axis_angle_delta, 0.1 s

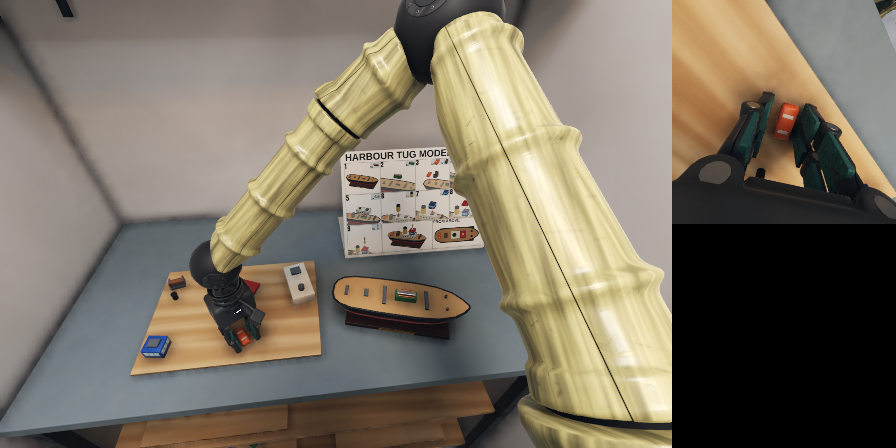R 520 157 28, 0 0 -100, -56 83 0, 34. Camera 135 -10 661, 76 -8 -65, -11 -99 0

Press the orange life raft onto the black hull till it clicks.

position: -0.1 0.0 0.0; gripper: 0.0
